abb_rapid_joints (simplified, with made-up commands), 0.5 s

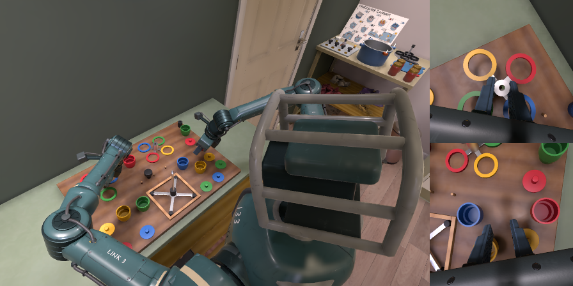R joints 110 50 -123 113 -103 51 48, 498 -195 94, 38 15 -91, 33 -94 -2, 28. L joints 91 22 -102 74 64 -86 -75, 612 184 95, 34 38 -86, 75 -66 0, 21. Torso joints 432. Base. Camera 5 315 849, 44 -55 -71, -71 -70 9
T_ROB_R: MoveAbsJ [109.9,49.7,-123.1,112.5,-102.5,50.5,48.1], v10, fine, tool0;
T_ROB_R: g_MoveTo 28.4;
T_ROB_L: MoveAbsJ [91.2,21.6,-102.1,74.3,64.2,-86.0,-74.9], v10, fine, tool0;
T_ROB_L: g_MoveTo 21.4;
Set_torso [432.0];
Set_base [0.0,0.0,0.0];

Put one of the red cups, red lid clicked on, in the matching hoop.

T_ROB_R: MoveAbsJ [104.4,40.1,-121.8,86.6,-92.1,52.9,46.6], v300, fine, tool0;
T_ROB_L: MoveAbsJ [95.7,28.4,-100.8,93.1,63.7,-83.5,-84.7], v200, fine, tool0;
T_ROB_L: g_MoveTo 13.5;
